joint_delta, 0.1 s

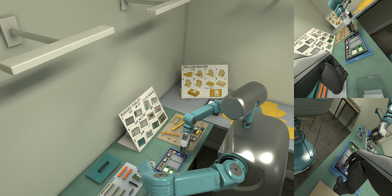R joints 66 41 -76 114 76 -66 -23, 389 -94 34, 0 -15 -99, 1 99 -15, 21, tips 17 22 107, 17 72 108, 6 43 74. L joints 122 54 -143 110 122 -20 -40, 457 220 71, 1 0 -100, -42 91 -1, 0, tips 21 -44 80, 17 -47 124, 6 -43 74. Torso joints 292. Base. Camera 14 922 1145, 46 -70 -55, -84 -54 -2

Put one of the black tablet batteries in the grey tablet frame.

R486585535482589522374513t498491504i498508504m500500500 Lt500500500i500500500m500500500 B500500500
